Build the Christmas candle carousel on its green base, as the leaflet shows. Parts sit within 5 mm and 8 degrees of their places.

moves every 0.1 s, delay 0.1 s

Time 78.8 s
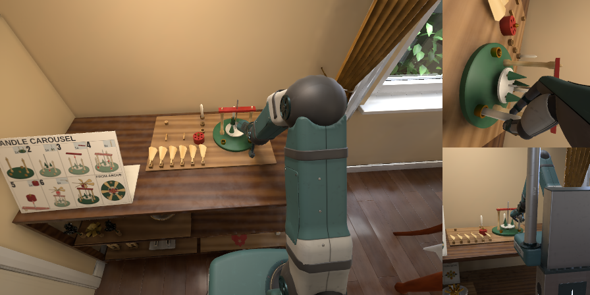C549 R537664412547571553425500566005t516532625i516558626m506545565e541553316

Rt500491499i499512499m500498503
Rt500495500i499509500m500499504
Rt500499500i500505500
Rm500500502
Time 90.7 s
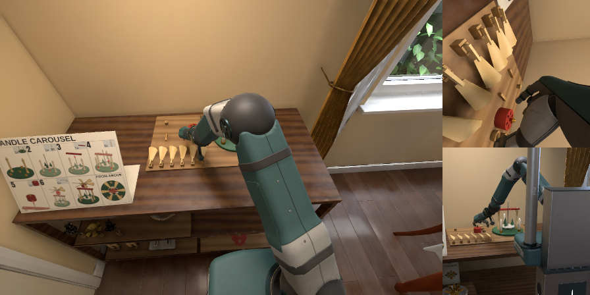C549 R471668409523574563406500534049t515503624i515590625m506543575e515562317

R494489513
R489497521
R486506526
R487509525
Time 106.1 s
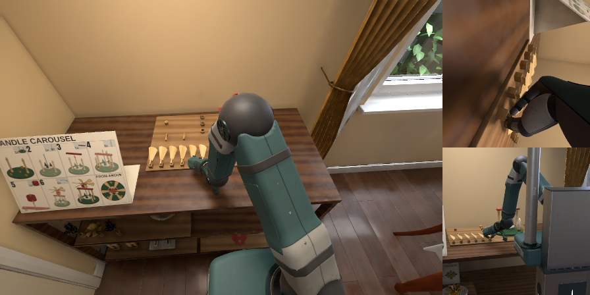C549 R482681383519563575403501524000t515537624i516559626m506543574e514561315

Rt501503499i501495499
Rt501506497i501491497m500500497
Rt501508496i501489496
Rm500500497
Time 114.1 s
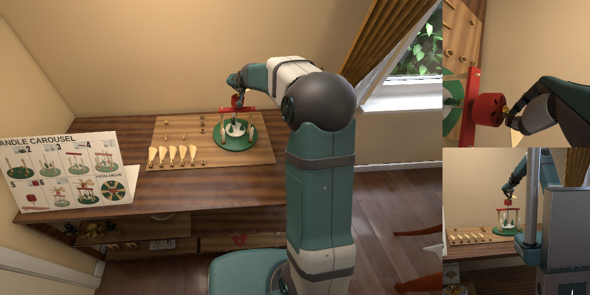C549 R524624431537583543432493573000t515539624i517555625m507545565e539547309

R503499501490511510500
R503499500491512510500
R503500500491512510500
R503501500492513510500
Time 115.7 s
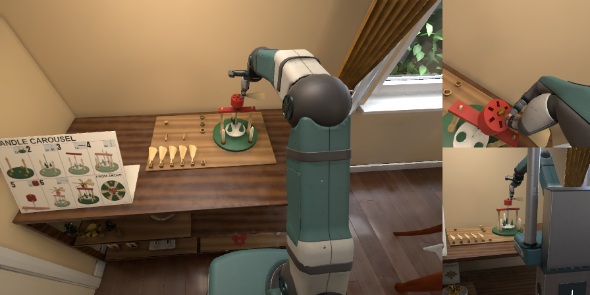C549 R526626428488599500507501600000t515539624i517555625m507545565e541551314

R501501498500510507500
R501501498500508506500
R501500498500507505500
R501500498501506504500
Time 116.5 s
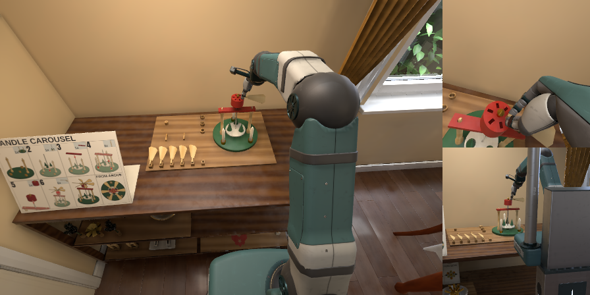C549 R526626427473596505528503596000t515539624i517555625m507545565e542549312

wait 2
Rt500502499i500498499
Rt500501500i500501500
Rt500498500i500502500
Rt500496500i500504500
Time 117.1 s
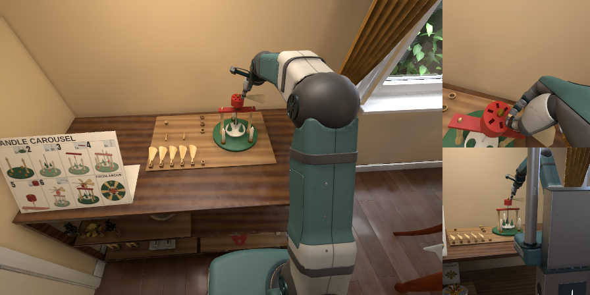C549 R526626427473596505528503596000t515538624i517556625m507545565e542549312

hold
hold
hold
hold
R500498500
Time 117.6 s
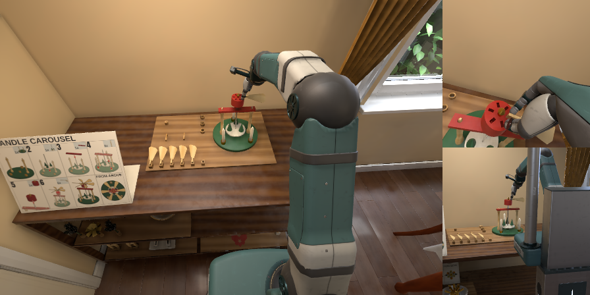C549 R526626427473596505528503596003t514534624i517559625m507545565e542549312

R500494500i499501500
R500486499t501498500i499503500m500500502
R499478499501499500500t501497500
R494479495502495497500m500498505
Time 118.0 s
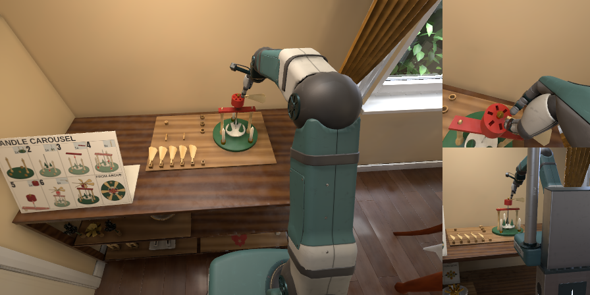C549 R526621427473596505528503596004t515533624i516561625m507545566e542548311

R487488489503490494500m500499504
R482497485503487492500
R481500483504486492500m500500502
R481502483504485491500m499500502
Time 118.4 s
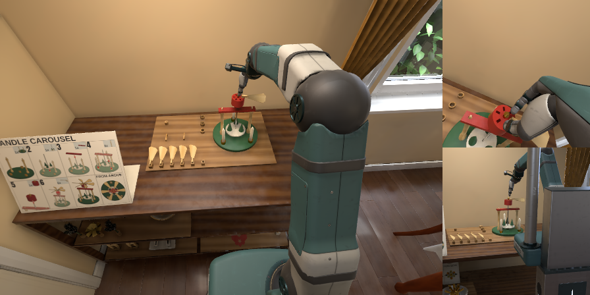C549 R521617422481598506512496599006t515532624i516562625m507544570e541545306

R480504483504485491500m499500502
R479507483505485491500m500500502
R480510483505485492500m500500502
R480512483505486492500m500500502
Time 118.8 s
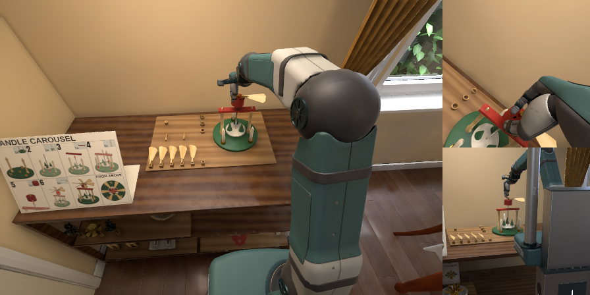C549 R513619415493599510488489599006t515532624i516562625m506543573e539542300

R480515483505486492500
R480518482505486491500
R480520482505486491500
R481521483505486491500
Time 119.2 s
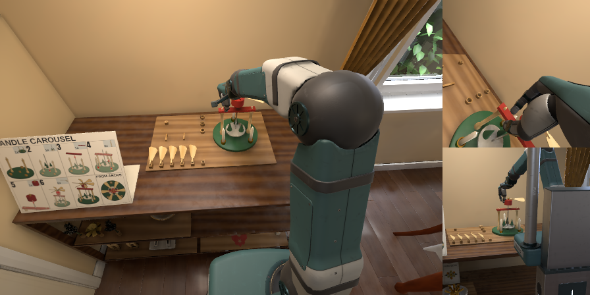C549 R506627407503598518466484593006t515532624i516562625m506543574e537540296

R480522483505486491500
R480522482506486491500
R480523482506486492500
R481523482506486492500
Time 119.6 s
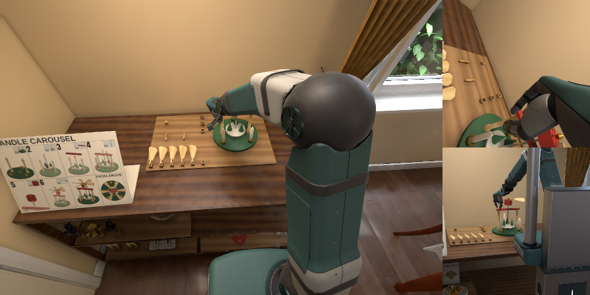C549 R498636400512595528444483581006t515532624i516562625m506543574e535540295

R481523482507486491500
R481523482507486491500
R481523482507486492500
R481522482507487492500
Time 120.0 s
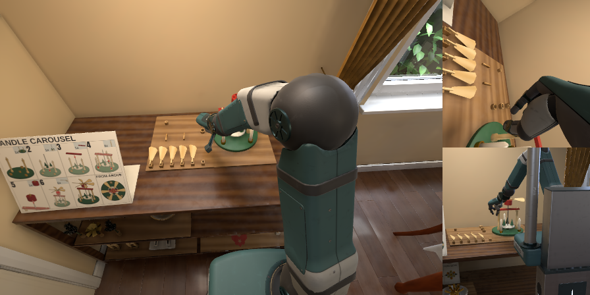C549 R490646393517590541426484566006t515532624i516562625m506543574e531541296

R481523482507487492500
R482523482508487492500
R482523482508486492500
R481523482508486491500
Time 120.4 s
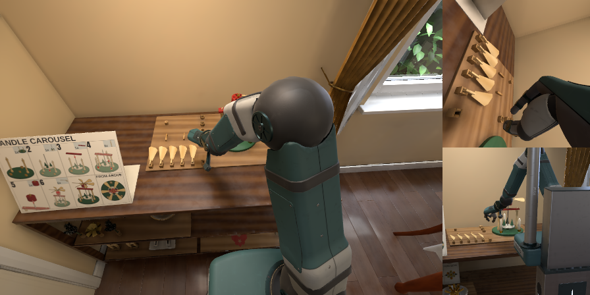C549 R483656386518582555413487548006t515532624i516562625m506543574e526544299

R482524482508487492500
R482524482508487492500
R482523482509487492500
R484521483508488493500
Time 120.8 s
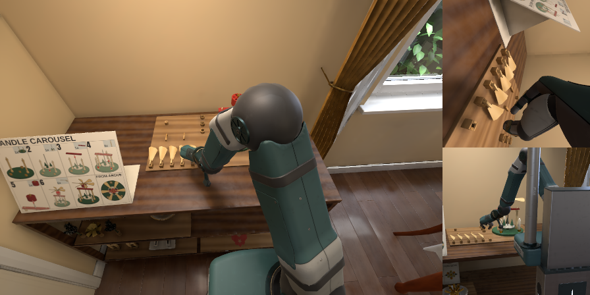C549 R475665379515572568404494528006t515532624i516562625m506543574e519548303

R486518486507490495500
R490513490505493496500
R494508493503495497500
R496504496502497499500
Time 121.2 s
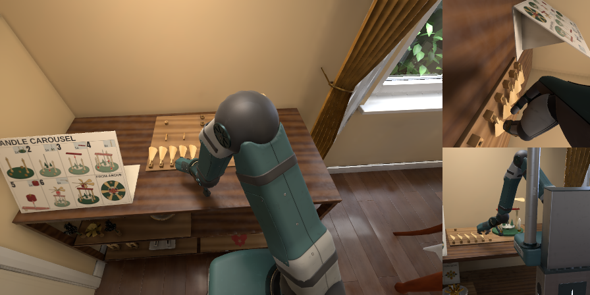C549 R470672374511564576401500515006t515532624i516562625m506543574e513553306

R498502498
hold
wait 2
R500502502500500500500
R500505505
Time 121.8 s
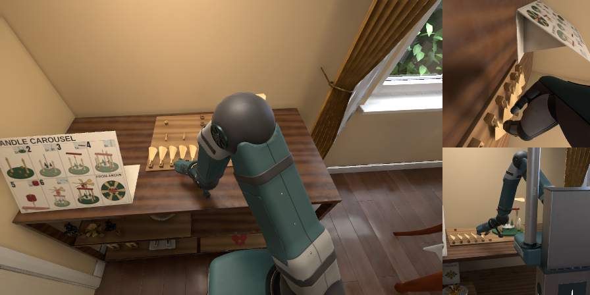C549 R469673374510563577401500513006t515532624i516562625m506543574e512554306

R501509509500501500500
R502513512500502500500
R502514512500502500500
R502512512500502500500
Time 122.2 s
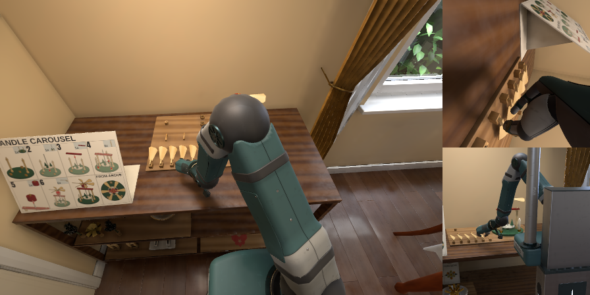C549 R470677377512563577401501515006t515532624i516562625m506543574e510558310

R502508509
R501505506
R500502503
hold
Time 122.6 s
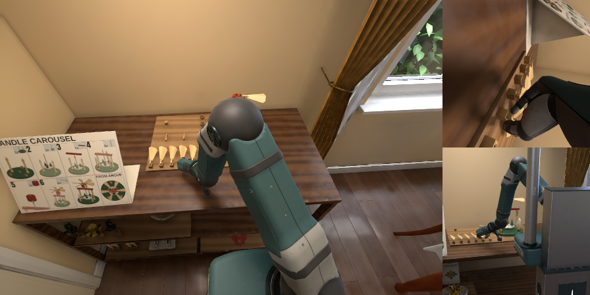C549 R470681381513563577401501517006t515532624i516562625m506543574e509562313

hold
Rt500504500i500496500
hold
Rt500504500i500496500
Rt500504500i501495500
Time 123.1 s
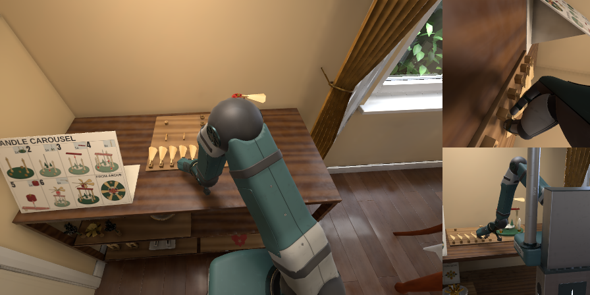C549 R470681381513563577401501517002t515534624i516559625m506543574e509562313

hold
Rt500504500i501495500
Rt500504500i500494500
Rt500502500i500497499
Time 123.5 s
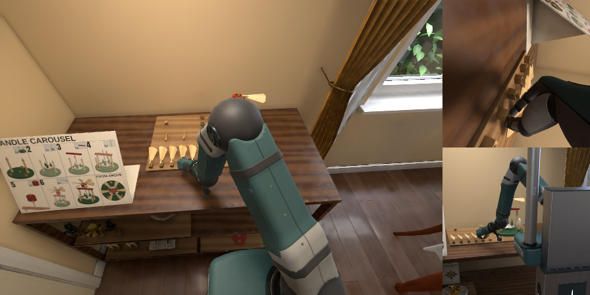C549 R470681381513563577401501517000t515537624i516556626m506543574e509562313

Rt501505498i501493497m500500498
Rt501509497i502490496m500500497
Rt501506498i501494498m500500497
Rt500503499i500497499m500500497
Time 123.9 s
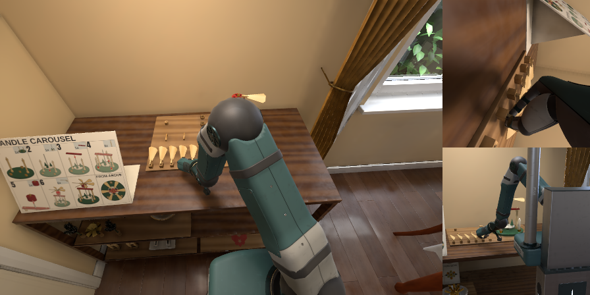C549 R470681381513563577401501517000t515538624i516554625m506543573e509562313

Rm500500497
Rm500500497
hold
R501498500t501505498i501495498m500501498
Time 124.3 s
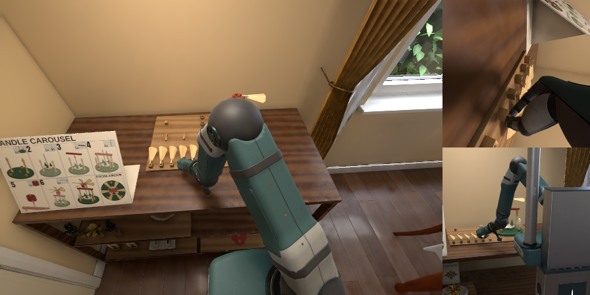C549 R470681381513563577401501517000t515538624i516555626m506543568e509562313

R501494500
R501487501t501506498i501494498m500500498
R501479502500500500500
R505473505499501499500
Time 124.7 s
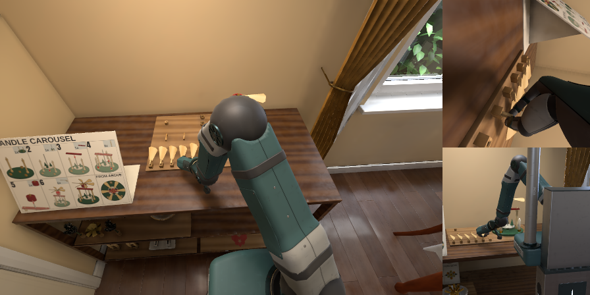C549 R470677381513563577401501517000t515538624i516555625m506544567e511560312

R510469511497502497500
R515464516496503496500
R518458519496504496500t500506498i501493498
R519455521495504495500m500501499
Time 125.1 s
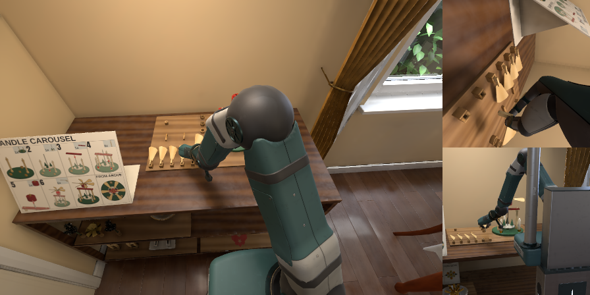C549 R475663386519565573402506520000t516538624i516554625m506544566e517551305

R519455521495504495500t500507498i501492497m500501498
R519455521495504495500t500508498i501491497
R520455521495504495500t501510497i502490496m500500498
R520455522495504495500t501511496i502489496
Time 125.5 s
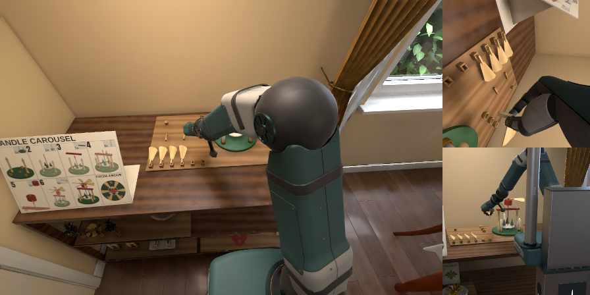C549 R483643395528569567404515525000t515539624i516554625m506545564e526543297

R520456522495504496500t501512496i502487495
R522458524494504495500
R525462527493504494500
R529468531492504494500
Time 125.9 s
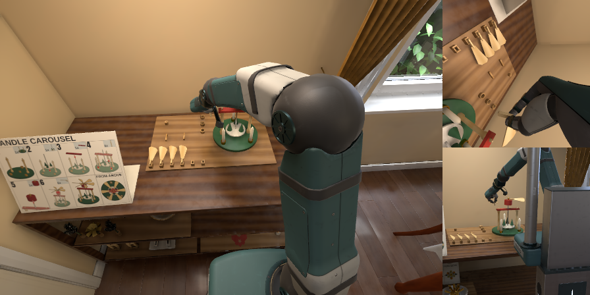C549 R492624405536572559407524528000t515539624i516554625m506545563e531540294

R532475534491505494500
R535482537490505494500
R537490539490504494500
R536497538490504495500
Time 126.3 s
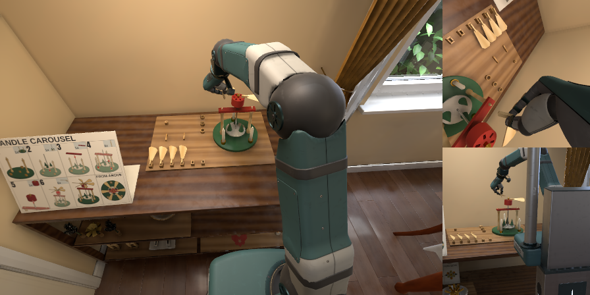C549 R506614419546576546412536530000t515539624i516554625m506545563e532545304

R534499536490503495500
R529503530491502496500
R522511522494502498500
R514514513497501499500
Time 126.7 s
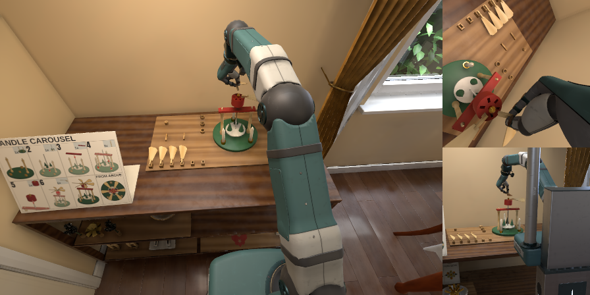C549 R519616432553578532415546527000t515539624i516554625m506545563e533561322

R506511505
R502507501t501510496i502490496
Rt501506498i501493498
Rt501505498i501495498
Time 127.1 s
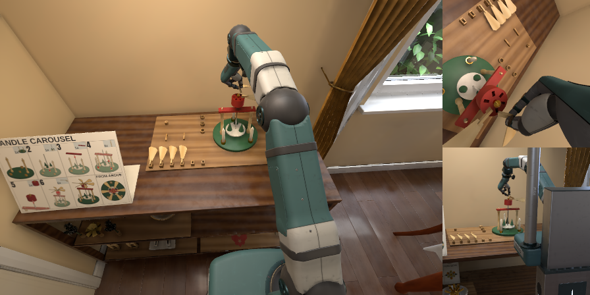C549 R521620435554578531416547527000t515539624i516554625m506545563e534566327

R500500500t501505499m500500501
R500500500
R500500500500500500500
hold
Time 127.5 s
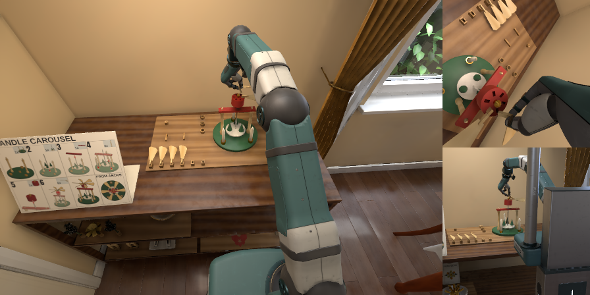C549 R521620435554578531416547527000t515539624i516555625m506545564e534566327

R500501500501500500500
R499503501502500501500
R499505500503501501500
R499505500
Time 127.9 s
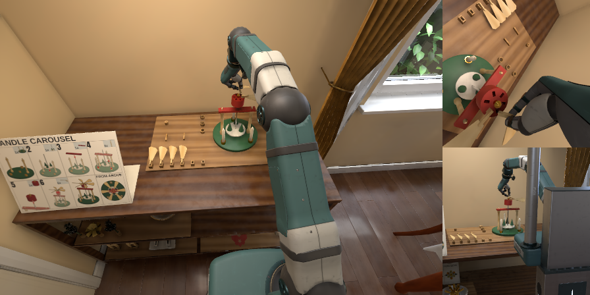C549 R521621435554578532416546528000t515539624i516555625m506545564e534565326

R500504500502500500500
R500504501501500500500
R500502501
R500501501
